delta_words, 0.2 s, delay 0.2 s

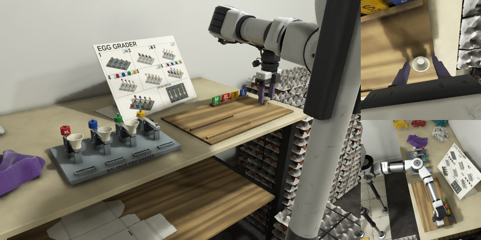R 363 387 1150, 1 100 0, 78 0 63, 57. Base. Camera 423, 0 39 92, 100 -1 0

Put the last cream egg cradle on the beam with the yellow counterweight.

R left 1 down 1 close 24
